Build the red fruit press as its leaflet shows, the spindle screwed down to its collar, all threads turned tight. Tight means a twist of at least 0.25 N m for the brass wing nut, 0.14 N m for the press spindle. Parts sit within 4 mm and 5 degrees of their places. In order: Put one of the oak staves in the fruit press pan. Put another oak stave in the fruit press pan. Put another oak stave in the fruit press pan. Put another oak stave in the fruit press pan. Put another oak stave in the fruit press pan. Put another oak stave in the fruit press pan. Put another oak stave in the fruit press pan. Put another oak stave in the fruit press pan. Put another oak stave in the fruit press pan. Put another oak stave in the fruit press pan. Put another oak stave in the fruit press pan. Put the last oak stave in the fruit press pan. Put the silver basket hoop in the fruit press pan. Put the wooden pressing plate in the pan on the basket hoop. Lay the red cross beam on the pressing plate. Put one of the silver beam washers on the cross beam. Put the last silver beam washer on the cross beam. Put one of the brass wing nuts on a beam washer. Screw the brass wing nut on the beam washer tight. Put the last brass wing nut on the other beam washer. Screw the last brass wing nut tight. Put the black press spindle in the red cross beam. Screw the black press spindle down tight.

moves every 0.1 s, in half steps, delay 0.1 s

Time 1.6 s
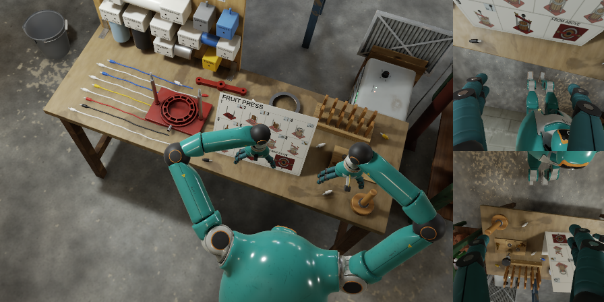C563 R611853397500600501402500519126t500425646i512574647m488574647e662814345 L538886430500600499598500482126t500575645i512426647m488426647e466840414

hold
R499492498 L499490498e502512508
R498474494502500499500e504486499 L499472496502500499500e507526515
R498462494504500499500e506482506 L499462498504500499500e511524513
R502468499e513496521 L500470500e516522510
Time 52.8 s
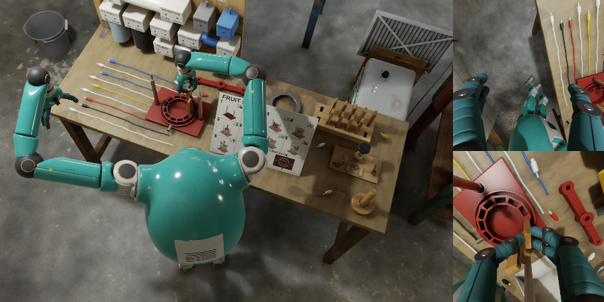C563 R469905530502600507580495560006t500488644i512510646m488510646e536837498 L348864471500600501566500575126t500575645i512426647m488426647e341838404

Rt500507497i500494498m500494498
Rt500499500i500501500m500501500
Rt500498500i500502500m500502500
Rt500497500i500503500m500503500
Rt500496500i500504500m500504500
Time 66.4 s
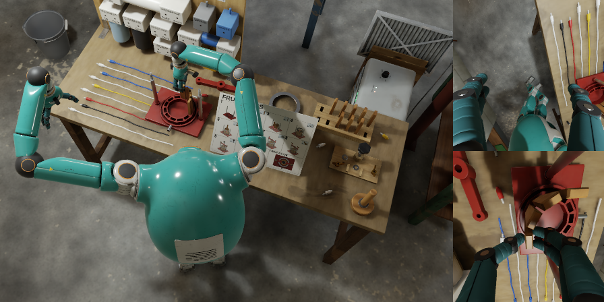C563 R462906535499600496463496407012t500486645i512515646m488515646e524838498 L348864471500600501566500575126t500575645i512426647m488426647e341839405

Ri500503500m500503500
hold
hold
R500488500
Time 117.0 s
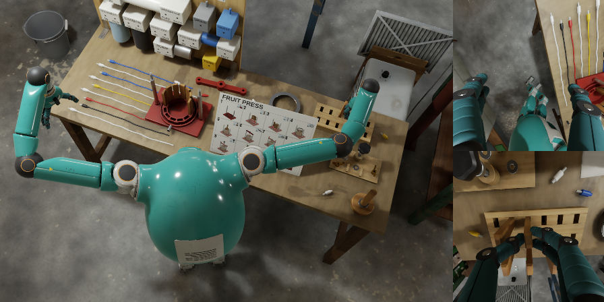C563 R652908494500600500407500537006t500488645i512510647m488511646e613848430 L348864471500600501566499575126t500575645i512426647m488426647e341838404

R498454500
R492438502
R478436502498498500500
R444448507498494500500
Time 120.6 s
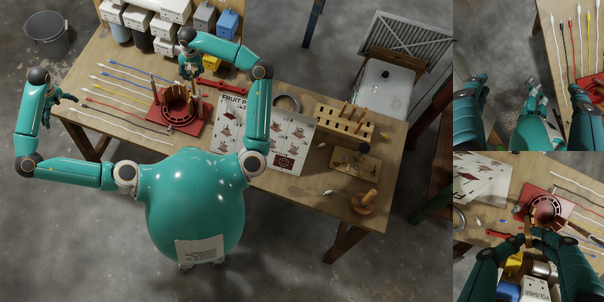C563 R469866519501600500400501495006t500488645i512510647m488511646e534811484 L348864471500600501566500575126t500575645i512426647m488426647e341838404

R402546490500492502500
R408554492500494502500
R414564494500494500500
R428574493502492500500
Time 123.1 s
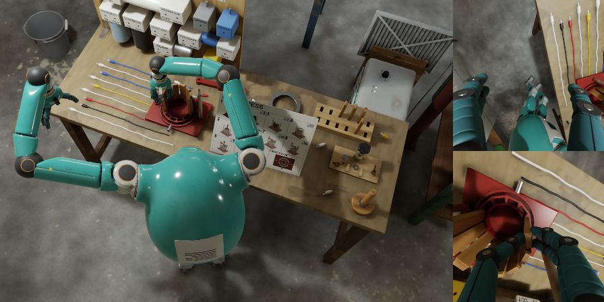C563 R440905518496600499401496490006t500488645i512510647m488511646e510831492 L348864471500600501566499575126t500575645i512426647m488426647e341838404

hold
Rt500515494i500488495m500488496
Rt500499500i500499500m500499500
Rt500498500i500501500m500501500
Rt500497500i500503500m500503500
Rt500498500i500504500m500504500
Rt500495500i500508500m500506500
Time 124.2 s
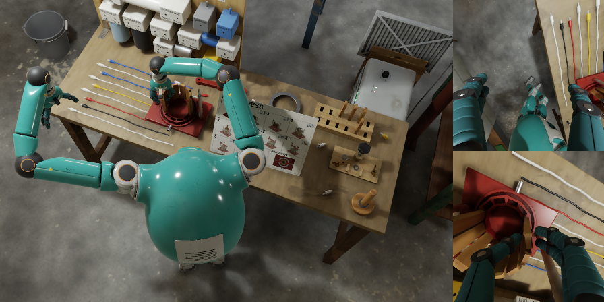C563 R440905518496600499401496490022t500480646i512519647m488519647e510831492 L348864471500600501566499575126t500575645i512426647m488426647e341838404

R500488500
R500468500
R516454504500502500500
R542452505500504500500
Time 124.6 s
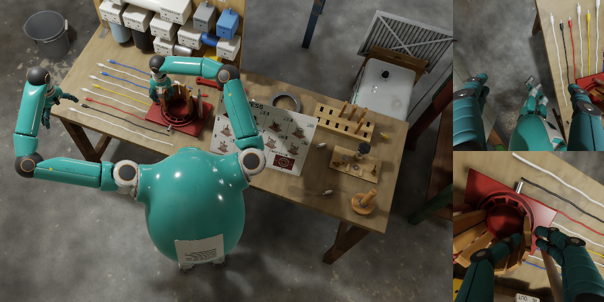C563 R441901518496600499401496490022t500480646i512519647m488519647e512829491 L348864471500600501566499575126t500575645i512426647m488426647e341838404

R570460507500506498500
R592474510500508498500
R602484510500508500500
R604490510498508500500
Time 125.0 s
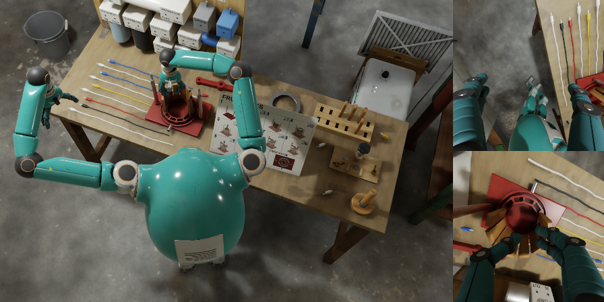C563 R454894520497600500400497494022t500480646i512519647m488519647e524823491 L348864471500600501566499575126t500575645i512426647m488426647e341838404

R606494510498508498500
R606496510500508498500
R606496508500508498500
R606498506500510498500
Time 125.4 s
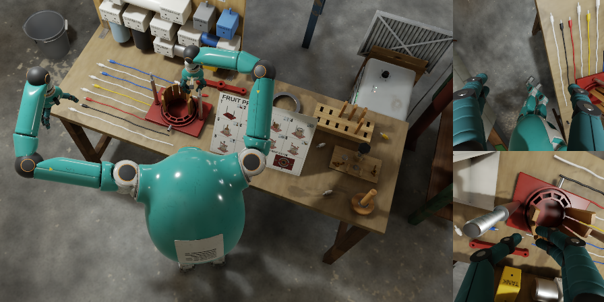C563 R481892522497600500400497501022t500480646i512519647m488519647e550820488 L348864471500600501566499575126t500575645i512426647m488426647e341838404

R604498506500510498500
R604500504498508498500e575498467
R606502504498508498500e575504465
R604500504500508498500e575508461
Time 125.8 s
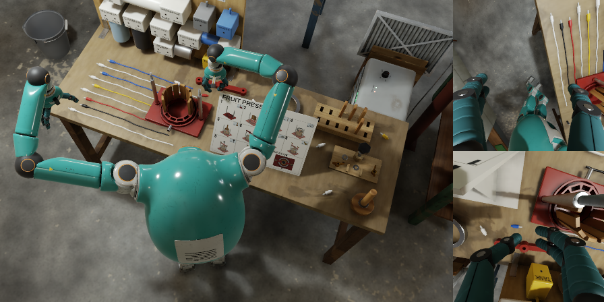C563 R504892524497600500400497508022t500480646i512519647m488519647e568821481 L348864471500600501566499575126t500575645i512426647m488426647e341838404

R606502502500508498500
R604502500500508500500
R604502498500510498500
R604502496500510498500
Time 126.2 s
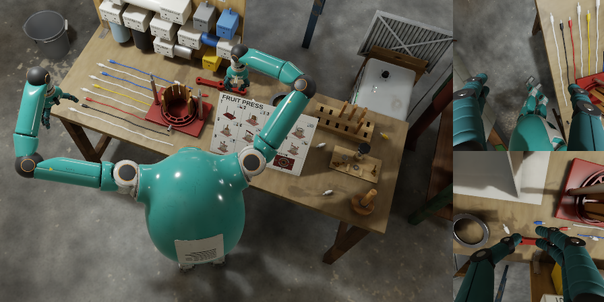C563 R525892524498600500401498514022t500480646i512519647m488519647e581823474 L348864471500600501566499575126t500575645i512426647m488426647e341838404

R606502496500508498500
R606502496500508498500
R604500496500508498500
R606498494500508498500
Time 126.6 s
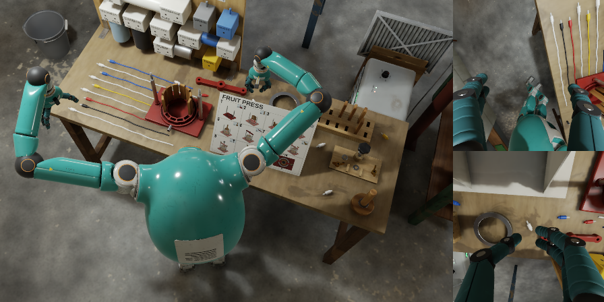C563 R548893523498600500402498520022t500480646i512519647m488519647e594829463 L348864471500600501566499575126t500575645i512426647m488426647e341838404

R604498492500508498500
R604496492500508498500
R604496490500508500500
R606496490500510498500
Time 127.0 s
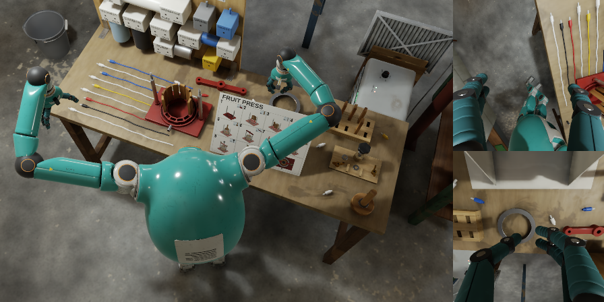C563 R572892521499600500404499527022t500480646i512519647m488519647e603835453 L348864471500600501566499575126t500575645i512426647m488426647e341838404

R606496490500510498500
R604496490500508498500
R604498488500508498500
R606500490500508498500
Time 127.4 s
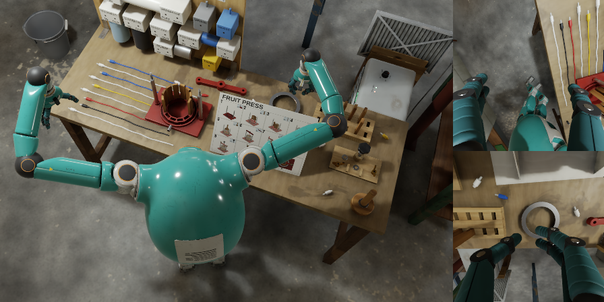C563 R595892518499600500406499533022t500480646i512519647m488519647e607839445 L348864471500600501566499575126t500575645i512426647m488426647e341838404

R606500490500506498500
R604502490
R604504490
R606506490
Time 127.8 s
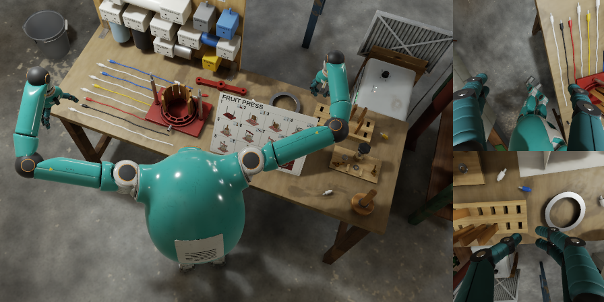C563 R618892516500600500407500537022t500480646i512519647m488519647e609841442 L348864471500600501566499575126t500575645i512426647m488426647e341838404

R602512490
R596518490e489494528
R576524493
R546528495502502498500
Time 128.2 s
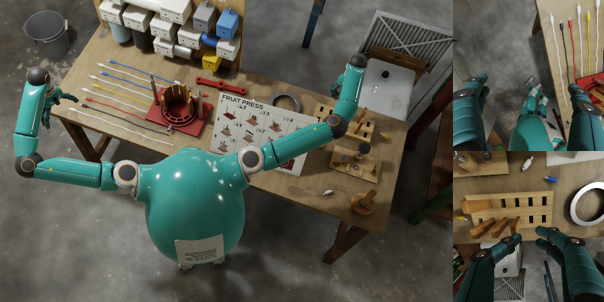C563 R641895513500600499407500537022t500480646i512519647m488519647e607841447 L348864471500600501566499575126t500575645i512426647m488426647e341838404

R522530498
R506514500500500500500
hold
hold
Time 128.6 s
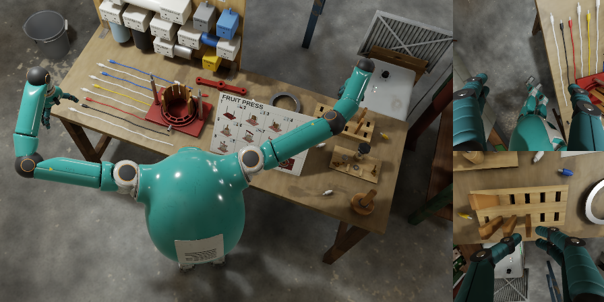C563 R647899512500600500407500537022t500480646i512519647m488519647e606841450 L348864471500600501566499575126t500575645i512426647m488426647e341838404

hold
R500518500
R500536500
R500538500
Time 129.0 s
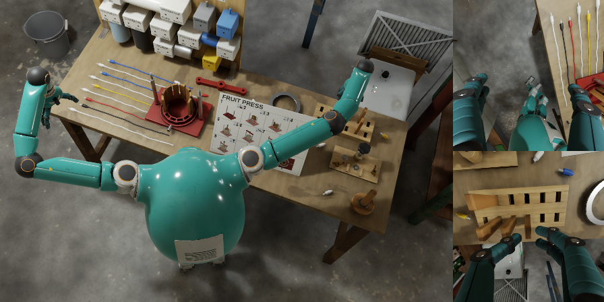C563 R647902512500600500407500537022t500480646i512519647m488519647e606841450 L348864471500600501566499575126t500575645i512426647m488426647e341838404

R500530500
R500518500
hold
hold
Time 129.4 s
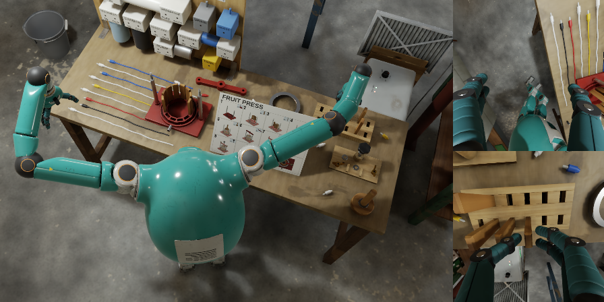C563 R647907512500600500407500537022t500480646i512519647m488519647e607843450 L348864471500600501566499575126t500575645i512426647m488426647e341838404

Rt500505500i500495500m500496500
Ri500494500m500495500
Rt500505500m500495500
Rt500505500i500494500m500495500
Rt500505500i500494500m500495500
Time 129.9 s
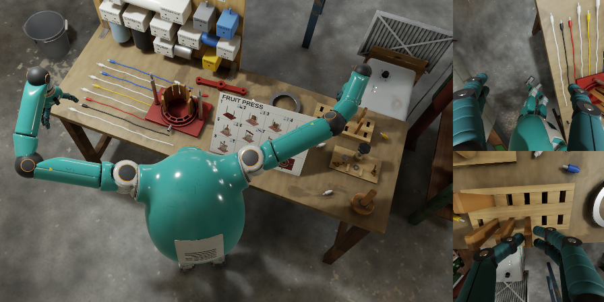C563 R647907512500600500407500537012t500485646i512514647m488515647e607843450 L348864471500600501566499575126t500575645i512426647m488426647e341838404

Rt500505500i500494500m500495500
Rt500506498i500495498m500496499
Rt500517491i500487493m500488494
R500502500t500526485i500479489m500480490
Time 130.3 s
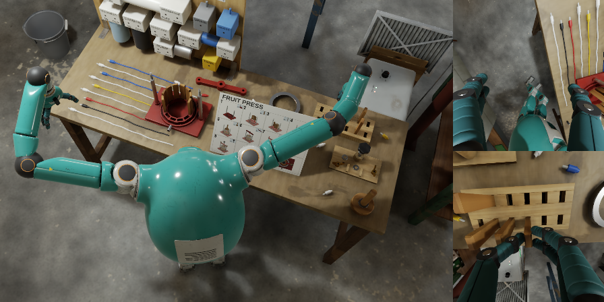C563 R647907512500600500407500537008t500487646i512512648m488512647e607843450 L348864471500600501566499575126t500575645i512426647m488426647e341838404

Rt500528483i500477488m500478489
Rt500528483i500477488m500477489
Rt500527484
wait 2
R500476500
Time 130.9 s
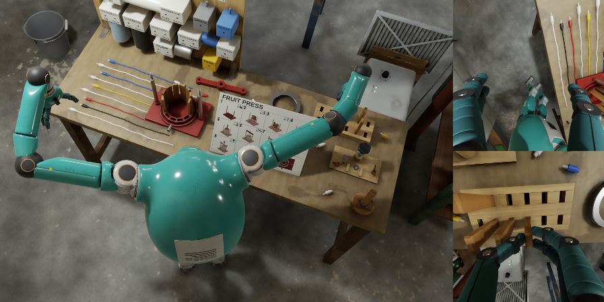C563 R647907512500600500407500537006t500489645i512511647m488512646e607843450 L348864471500600501566499575126t500575645i512426647m488426647e341838404

R500452500
R492438502
R478434502
R446442505500496500500
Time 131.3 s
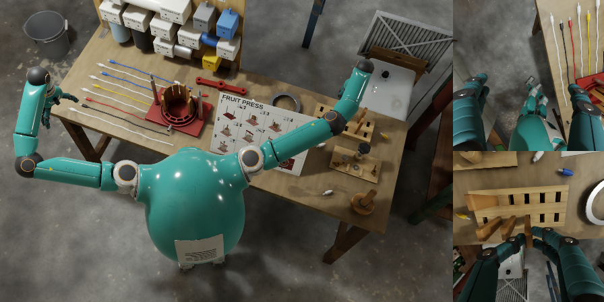C563 R647899512500600500407500538006t500489645i512511647m488512647e607841449 L348864471500600501566499575126t500575645i512426647m488426647e341838404

R412460508500492500500
R394478508500488498500
R390488506498486500500
R388494504498484502500
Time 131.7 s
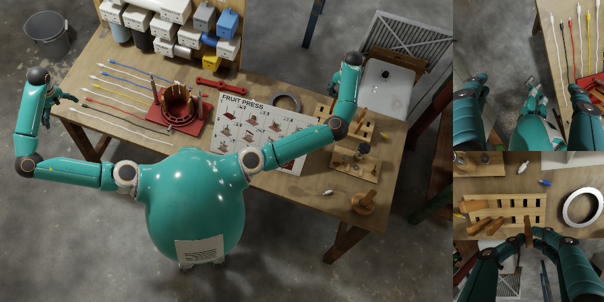C563 R627889514501600500405501531006t500489645i512511647m488512647e609841442 L348864471500600501566499575126t500575645i512426647m488426647e341838404

R388496506500484502500
R388496504500484502500
R388494502498484502500
R390490502498486502500
